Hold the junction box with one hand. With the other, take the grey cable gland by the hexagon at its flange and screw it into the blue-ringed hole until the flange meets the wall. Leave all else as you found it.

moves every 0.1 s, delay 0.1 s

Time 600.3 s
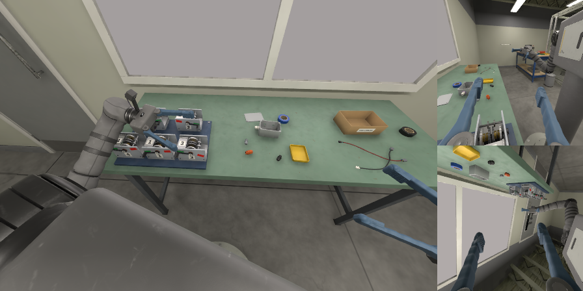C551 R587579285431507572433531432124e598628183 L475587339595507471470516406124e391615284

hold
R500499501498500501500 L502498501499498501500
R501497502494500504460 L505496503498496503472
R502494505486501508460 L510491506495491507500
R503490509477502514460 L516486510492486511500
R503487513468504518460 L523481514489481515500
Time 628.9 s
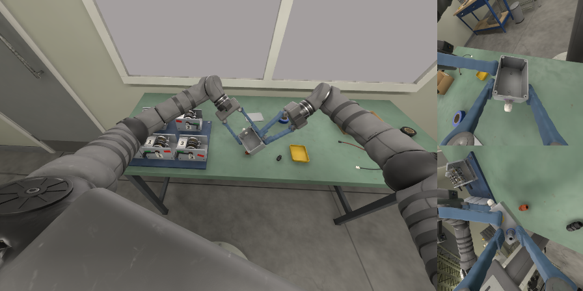C551 R546614353423557472561578491028e606569289 L535619361563563454423557472069e429590339

R500501501561455521500
R500500501562455522500
R499500500562454522500
R499500500561454522500
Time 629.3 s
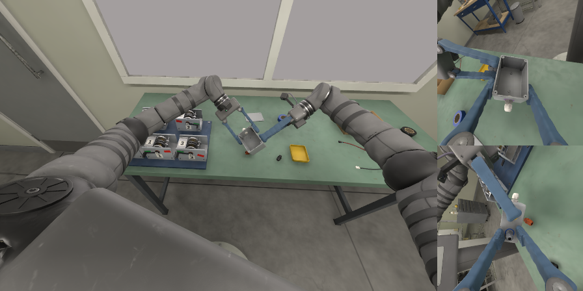C551 R546614354423557472528570566028e606569289 L535619361563563454423558472069e429590339

R499500500561454522500
R500501500561455522500
R501501500561455522500
R500500500562455522500
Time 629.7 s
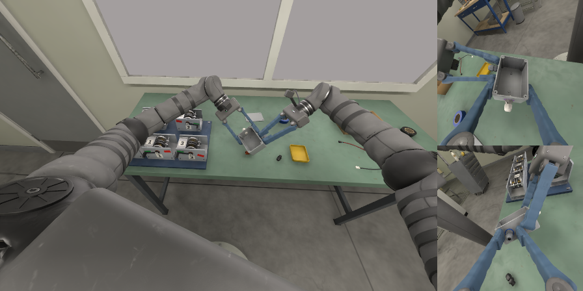C551 R546614354423557472474512596028e605569289 L535619361563562454423558472069e429590338

R500500500562454522500
R500500500562454522500
R500500500562455522500
R499500500561455522500
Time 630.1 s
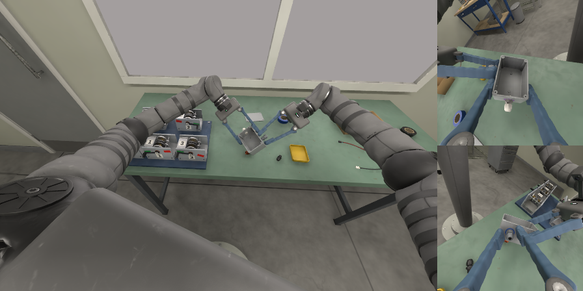C551 R546614353423557472439446557028e605569289 L535619361563562454423558472069e429590339

R500500500561455522500
R500500500561455522500
R500500501562455522500
R500500500562455522500
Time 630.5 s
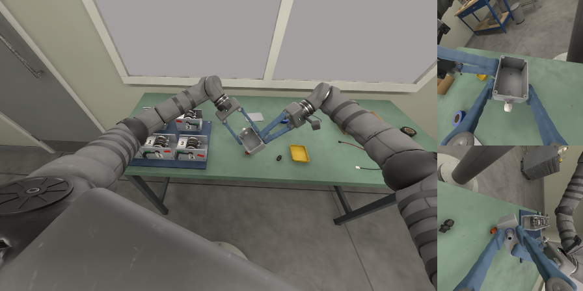C551 R546614353423557472447418478028e606569289 L535619361563562454423558472069e429590338

R499501500562454522500
R498501500561454522500
R498501500561454522500
R499501500558457521481
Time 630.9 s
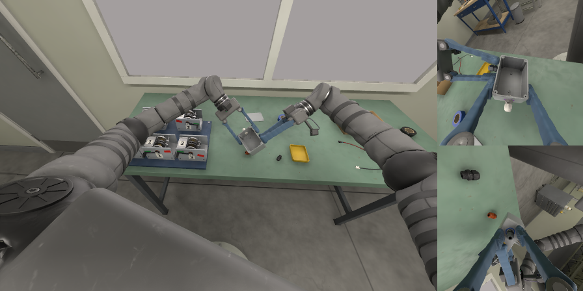C551 R546614353423557472493449414028e606569289 L535619361563563454423557472069e429590339

R499500499543468515500
hold
R499500500
R499500501503498501500
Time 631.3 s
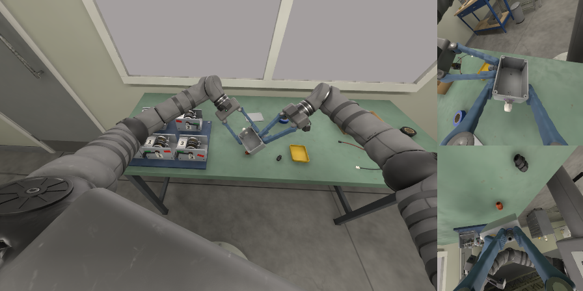C551 R546614353423558472529493405015e606569289 L535619361563562454423558472069e429590339

hold
hold
hold
R499500500481514494500
R499500500462528487500
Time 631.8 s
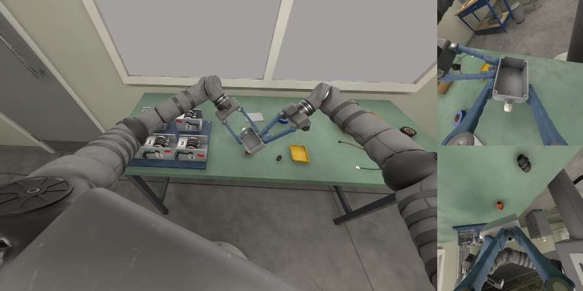C551 R546614353423558472530494405014e606569289 L535619361563562454423558472069e429590338

R499500500447540481500
R499501500441544479500
R499500500439546478500e500504499
R500501500438546478500
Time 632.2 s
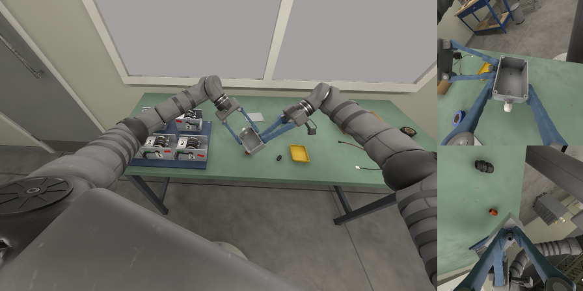C551 R546614353423557472493449414014e606569289 L535619361563562454423557472069e430590339

R499500500438546478500
R499500500439546478500
R499501500439546478500
R499500500439546478500
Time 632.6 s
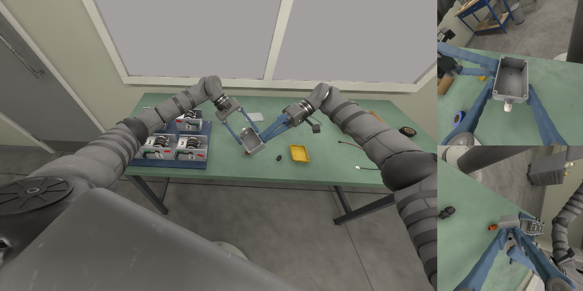C551 R546614353423558472447418478014e605569289 L535619361563562454423557472069e430590339

R499500500438546479500
R499500500438546478500
R499500500438546479500
R499500500439546478500
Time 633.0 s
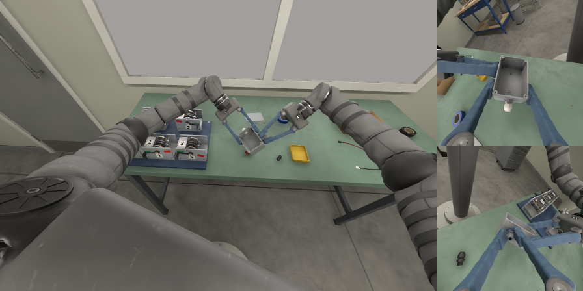C551 R546614353423558472439446557014e605569289 L535619361563562454423558472069e429590338

R499501500438546478500
R499500500438546478500
R498500500438546479500
R498500500439546479500
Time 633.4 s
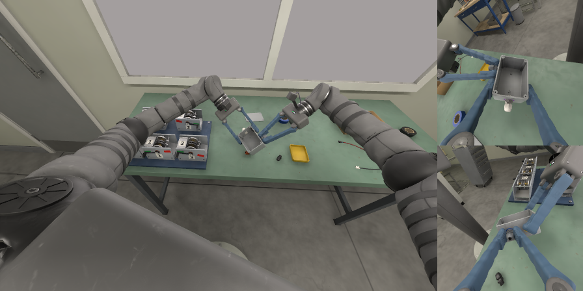C551 R546614353423558472474512596014e606569289 L535619361563562454423558472069e429590339

R499500500439546479500
R498500501439546478500
R499500501438546478500
R498500501438546478500
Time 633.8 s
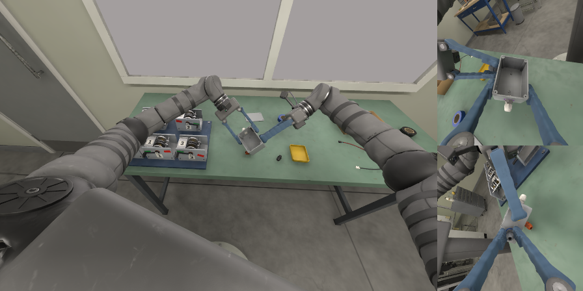C551 R546614353423557472528569566014e606569289 L535619361563562454423558472069e430590339

R499500500438546478500
R499500500442544479513e500504499
R499501500457533485500
hold
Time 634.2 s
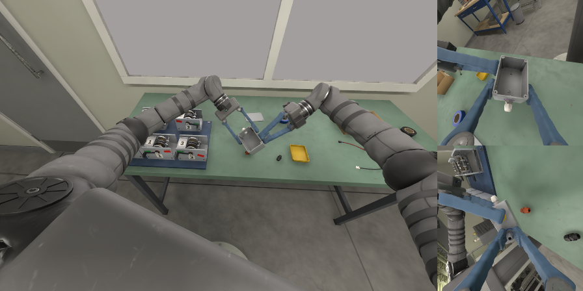C551 R546614353423558472562578490014e606569289 L535619361563562454423558472069e429590339

R499501501490508497500
hold
hold
R499501500503498501500
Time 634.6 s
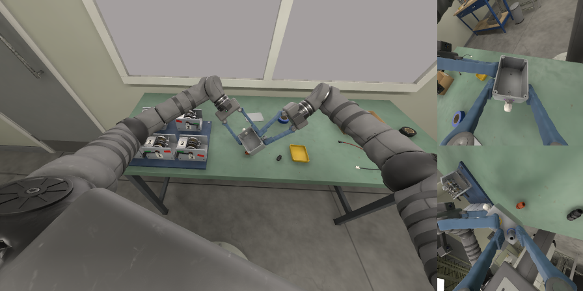C551 R546614353423557472564568464027e606570289 L535620361563563454423557472069e429590339

R500501500519486506500
R501500500537473513500
R501500501552462518500
R501500500558456521500
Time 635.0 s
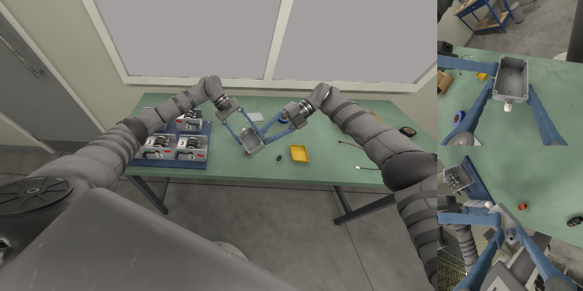C551 R546614353423558472563575481027e606569289 L535619361563563454423557473069e429590339

R500500500561454522500
R500500500561454522500
R500500500562455522500
R500500500562455522500
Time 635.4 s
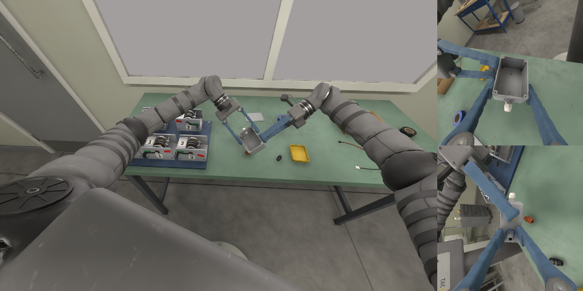C551 R546614353423557472534574558027e605569289 L535619361563563454423558472069e429590339

R500500500562455522500
R500500500561454521500
R500501500561454521500
R500500500561454521500
